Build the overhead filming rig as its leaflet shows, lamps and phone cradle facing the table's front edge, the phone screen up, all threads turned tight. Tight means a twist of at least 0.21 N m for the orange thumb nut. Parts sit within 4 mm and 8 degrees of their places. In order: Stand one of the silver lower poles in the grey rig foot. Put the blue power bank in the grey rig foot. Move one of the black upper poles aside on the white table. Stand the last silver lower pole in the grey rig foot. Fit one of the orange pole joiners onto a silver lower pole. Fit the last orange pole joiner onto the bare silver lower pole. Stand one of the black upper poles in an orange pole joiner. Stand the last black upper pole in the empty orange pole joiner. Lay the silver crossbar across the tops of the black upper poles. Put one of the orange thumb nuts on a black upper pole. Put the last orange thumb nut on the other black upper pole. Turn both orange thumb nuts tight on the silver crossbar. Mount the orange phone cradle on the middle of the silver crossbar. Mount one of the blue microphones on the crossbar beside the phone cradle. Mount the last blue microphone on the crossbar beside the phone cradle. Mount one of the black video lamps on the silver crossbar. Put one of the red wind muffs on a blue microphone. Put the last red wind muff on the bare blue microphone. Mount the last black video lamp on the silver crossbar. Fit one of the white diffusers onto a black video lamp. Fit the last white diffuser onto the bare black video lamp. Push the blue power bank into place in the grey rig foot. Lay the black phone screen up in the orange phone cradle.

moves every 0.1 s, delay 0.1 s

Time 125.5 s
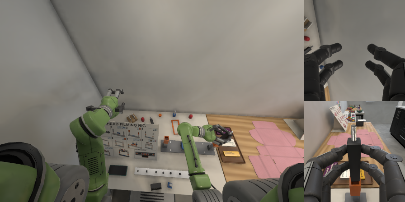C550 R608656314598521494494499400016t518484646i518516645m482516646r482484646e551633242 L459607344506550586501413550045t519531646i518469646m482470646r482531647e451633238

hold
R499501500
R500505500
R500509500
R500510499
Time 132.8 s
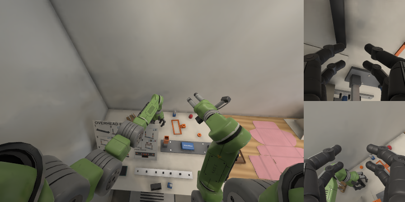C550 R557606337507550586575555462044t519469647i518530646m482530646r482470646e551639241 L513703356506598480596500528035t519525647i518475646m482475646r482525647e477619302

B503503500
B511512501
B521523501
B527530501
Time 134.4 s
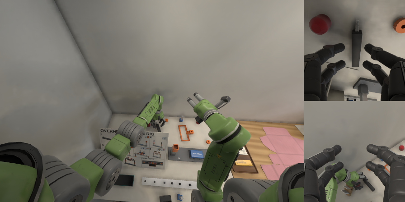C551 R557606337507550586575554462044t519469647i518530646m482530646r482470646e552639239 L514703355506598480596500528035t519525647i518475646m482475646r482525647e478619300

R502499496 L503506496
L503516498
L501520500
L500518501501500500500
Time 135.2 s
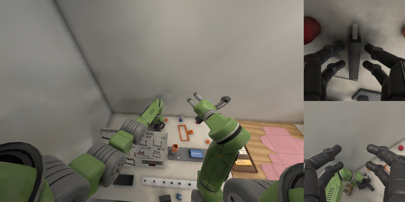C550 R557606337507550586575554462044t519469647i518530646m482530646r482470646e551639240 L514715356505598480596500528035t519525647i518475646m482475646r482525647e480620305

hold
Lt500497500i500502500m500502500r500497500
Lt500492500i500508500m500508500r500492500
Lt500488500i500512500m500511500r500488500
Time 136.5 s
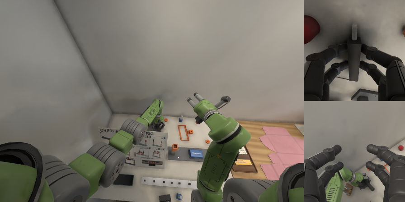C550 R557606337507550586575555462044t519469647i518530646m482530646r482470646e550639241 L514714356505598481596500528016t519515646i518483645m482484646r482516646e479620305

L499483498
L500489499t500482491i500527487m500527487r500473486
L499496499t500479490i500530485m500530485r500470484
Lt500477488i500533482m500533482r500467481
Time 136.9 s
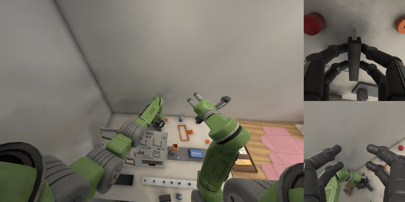C550 R557606337507550586575555462044t519469647i518530646m482530646r482470646e551639241 L514708356505598481596500528016t519515646i518483645m482484646r482516646e478620303

hold
L500497499
L500490499504501500500r500467482
L499480498508502500500
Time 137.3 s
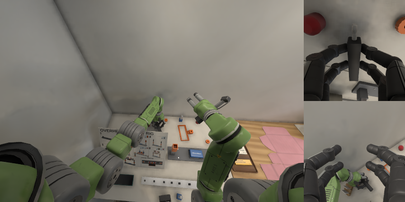C550 R557606337507550586575555462044t519469647i518530646m482530646r482470646e550639240 L514707356505598481596500527015t519515645i518483645m482484645r482515645e478621300

L499469496513503500500
L500461496516503501500
L499459496517503501500
L500458497517504501500
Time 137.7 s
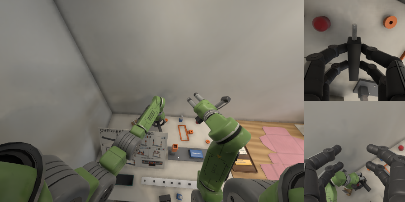C550 R557606337507550586575555463044t519469647i518530646m482530646r482470646e551639241 L514693356505600502597495523015t519515645i518483645m482484645r482515645e473625286

L500459498517504501500
L500459498517504501500
L499459498517503501500
L499459497517503501500
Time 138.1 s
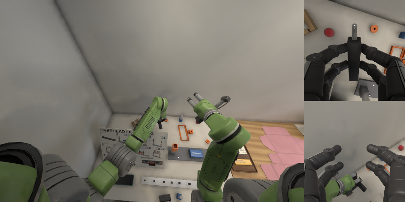C550 R557606338507550586575555462044t519469647i518530646m482530646r482470646e551639241 L514675356505596527598491515015t519515645i518483645m482484645r482515645e468626274

L500460497517503501500
L500460497517504501500
L500459497517504501500e490499481
L499460498518503501500e490499482
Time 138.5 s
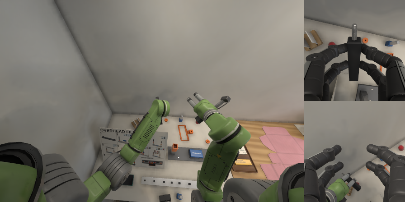C550 R557606338507550586575555462044t519469647i518530646m482530646r482470646e551639241 L514657356506586551599489508015t519515645i518483645m482484645r482515645e464626265

L499460498518503501500e490500484
L500461498517503501500e491502486
L500466498515503500500e493501489
L499472498512502500500
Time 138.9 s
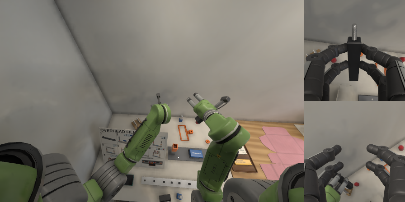C550 R557606338507550586575555462044t519469647i518530646m482530646r482470646e551639241 L514640356508570571599489500015t519515645i518483645m482484645r482515645e461626259

L499481498508502500500
L499489499505501501500
L500495500
L500498499501500500500
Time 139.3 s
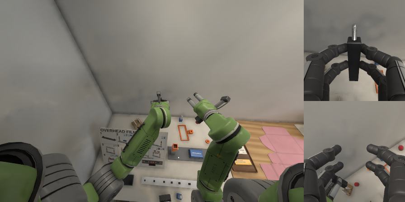C550 R557606338507550586575555462044t519469647i518530646m482530646r482470646e551639241 L514633356509562578599490497015t519515645i518483645m482484645r482515645e460626258

hold
L500500499
hold
B496496500
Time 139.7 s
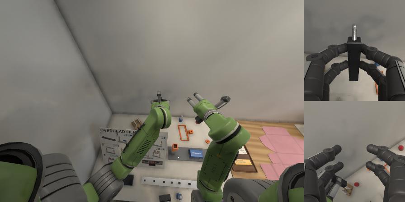C550 R557606338507550586575555462044t519469647i518530646m482530646r482470646e551639241 L514633356509562578599489496015t519515645i518483645m482484645r482515645e459627257

B488490500
B479482501
B471475501
B464469500
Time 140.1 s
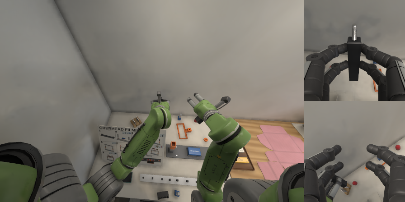C551 R558606336507550586575554462044t519469647i518530646m482530646r482470646e552639238 L515633354510562578599489496015t519515645i518483645m482484645r482515645e461626255

Lt500480491i500530485m500530485r500471485 B457464500
Lt500485493i500523489m500524489r500477489 B453461500
B451458500
B450457500
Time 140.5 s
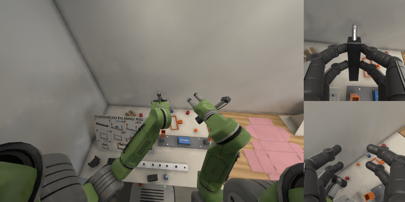C550 R557606337507550586575555462044t519469647i518530646m482530646r482470646e548639244 L514632355509562578599489496016t519515646i518483645m482484646r482516646e457627260

B450458501
B452460501
B456462500
B460466500
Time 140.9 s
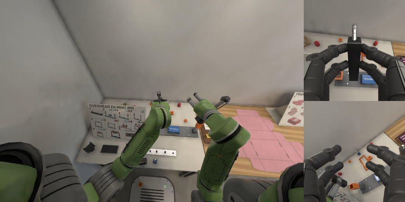C550 R557606338507550586575555463044t519469647i518530646m482530646r482470646e548639244 L514632356509562578599490497016t519515646i518483645m482484646r482516646e457627260

B466471500
B473477500
B481484500
B490492500
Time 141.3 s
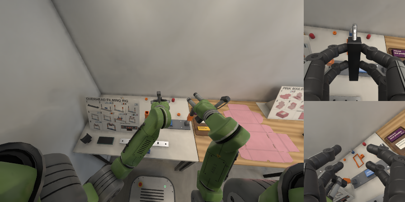C550 R557606338507550586575555463044t519469647i518530646m482530646r482470646e549639243 L514632356509562578599490497016t519515646i518483645m482484646r482516646e458627259

hold
hold
hold
hold
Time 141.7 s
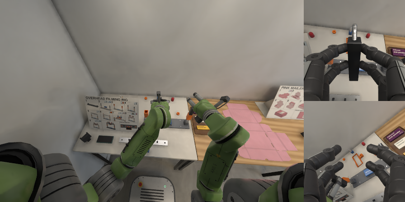C550 R557606337507550586575554462044t519469647i518530646m482530646r482470646e551639240 L514633355509562578599489497016t519515646i518483645m482484646r482516646e460627257

hold
hold
hold
hold
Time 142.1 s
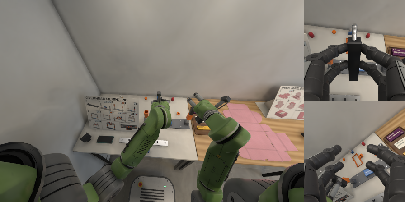C550 R557606338507550586575555463044t519469647i518530646m482530646r482470646e550639241 L514632356509562578599489496016t519515646i518483645m482484646r482516646e459627258

hold
hold
L491507504504500501500
L483516507509500502500
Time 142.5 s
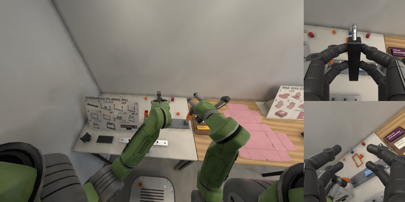C550 R557606338507550586575554462044t519469647i518530646m482530646r482470646e551639241 L513634356509561579599490496016t519515646i518483645m482484646r482516646e459627256

L475524511514501502500t500483492i500525488m500526487r500475488
L469528514518501502500
L466531516519500503500t500481491i500528486m500529485r500472486
L466532516519500503500t500479489i500531483m500532482r500469483
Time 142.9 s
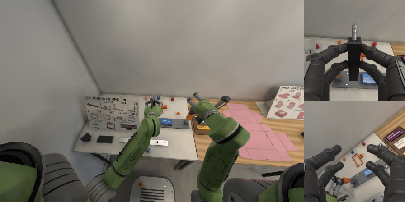C550 R557606338507550586575555463044t519469647i518530646m482530646r482470646e551639241 L501645363508541591600495494016t519515646i518483645m482484645r482516646e450635247

L471527514516501503500t500478489i500533482m500533481r500467482
L477522511513501502500
L484515508510500502500
L490510505506500501500
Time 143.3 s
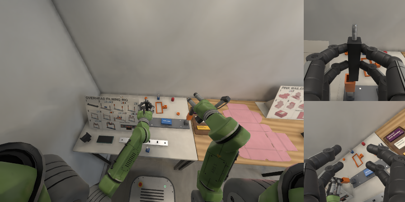C550 R557606338507550586575554462044t519469647i518530646m482530646r482470646e551639241 L491655369508523597600500492015t519515645i518484645m482484645r482515645e447640241

L495504502t500483492i500525488m500526487r500475488
L498501500501500500500t500485494i500523490m500523489r500477490
hold
Lr500477489
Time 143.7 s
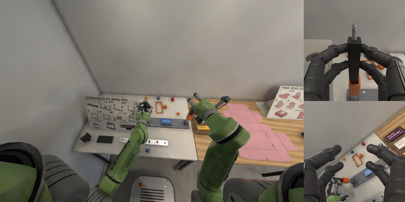C550 R557606338507550586575554462044t519469647i518530646m482530646r482470646e551639241 L490656370508520598600500492016t519516646i518484645m482484645r482516646e447641241

hold
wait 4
L502504500
L503508500500500501500
L502508499
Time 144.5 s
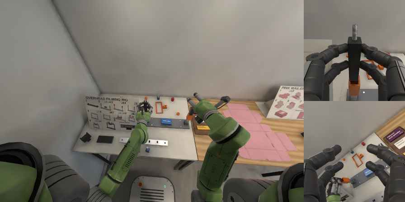C550 R557606338507550586575554462044t519469647i518530646m482530646r482470646e551639241 L490657370508520598600501492016t519516646i518484645m482484645r482516646e448642242

L500507499
L500507499
L500506499
L500504499
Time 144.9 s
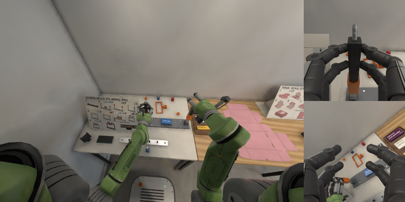C550 R557606338507550586575554462044t519469647i518530646m482530646r482470646e551639241 L491660370508520598600501492016t519516646i518484645m482484645r482516646e448642242

hold
hold
hold
L499504499
